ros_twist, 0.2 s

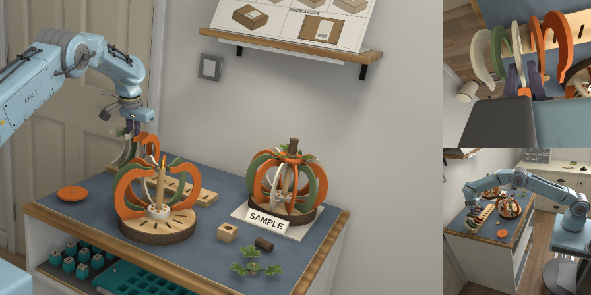R 761 146 162, 17 0 -99, 1 -100 0, 16. Base. Camera -264 -664 610, 85 41 -34, 47 -87 12

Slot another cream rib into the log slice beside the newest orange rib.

twist: {linear: {x: 0.001, y: -0.004, z: -0.021}, angular: {x: 0.00, y: 0.00, z: 0.00}}
gripper: {position: 0.016}
cmd_vel: {linear: {x: 0.000, y: 0.000}, angular: {z: 0.00}}
